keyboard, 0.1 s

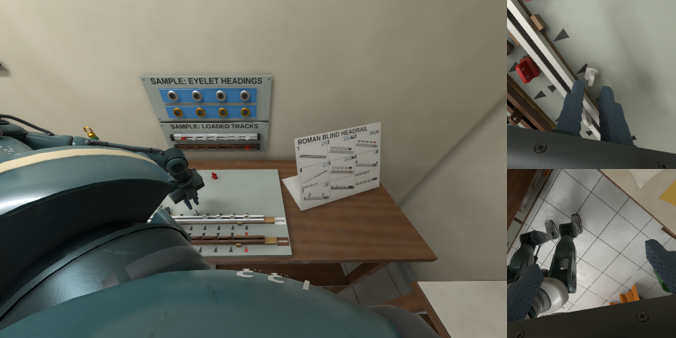R 405 123 -112, 0 100 0, 77 0 -64, 110. L -226 524 373, 0 100 0, 70 0 72, 17. Base. Head 40 43. Camera 614, 0 68 73, 100 0 0

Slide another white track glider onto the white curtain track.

L> f7 s1
